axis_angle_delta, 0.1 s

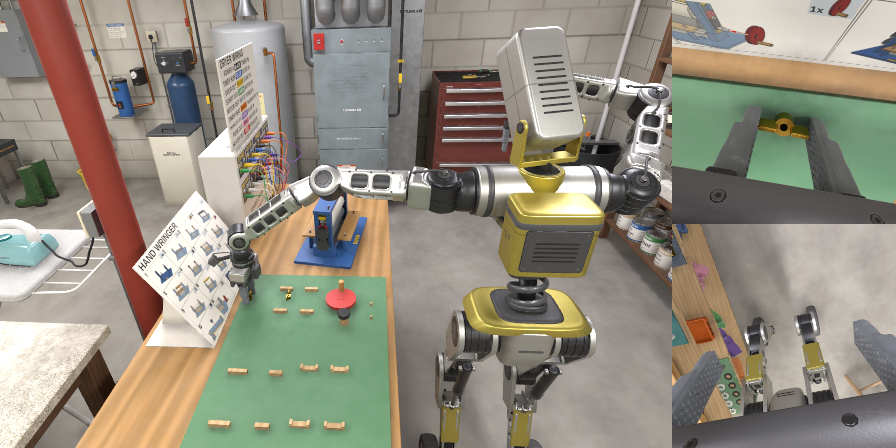R 395 -80 361, 0 0 -100, 0 -100 0, 110. L 44 765 26, -1 1 -100, 99 -10 -1, 39. Base. Camera -899 391 833, 86 9 -50, 8 -100 -4

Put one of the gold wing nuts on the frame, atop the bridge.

right position: 0.0 0.0 0.0
left position: 0.0 0.0 0.1; rotation: -0.68 -0.63 0.37 0.1; gripper: 2.8
